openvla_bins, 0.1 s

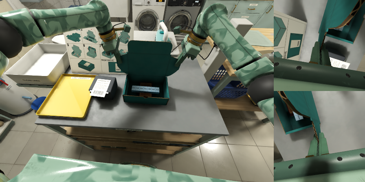R 203 -138 547, -27 56 79, 15 -78 60, 2. L -87 -158 563, 26 59 76, -1 79 -61, 2. Base. Head 6 53. Camera 525, 0 -60 -80

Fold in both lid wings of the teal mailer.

128 130 127 129 136 139 0 128 130 127 129 120 117 0 128 128 128 128 128
